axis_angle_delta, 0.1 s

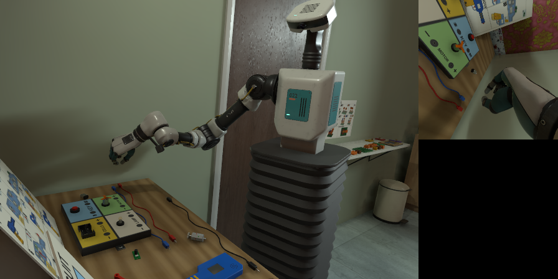R 432 -547 139, -16 -57 -81, 97 -24 -2, 1, tips 16 33 122, 17 54 123, 6 44 73, -10 40 65, -22 39 59. Base. Camera 1079 367 501, -78 -58 -22, -61 79 7

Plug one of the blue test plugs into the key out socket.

position: -1.1 -3.8 -4.7; rotation: -0.97 0.06 -0.22 5.7; gripper: 0.0; thumb: 0.0 0.3 -0.1; index: 0.0 0.2 0.0; middle: 0.0 0.0 0.0; little: 0.1 0.0 0.0
base: 0.0 0.0 0.0
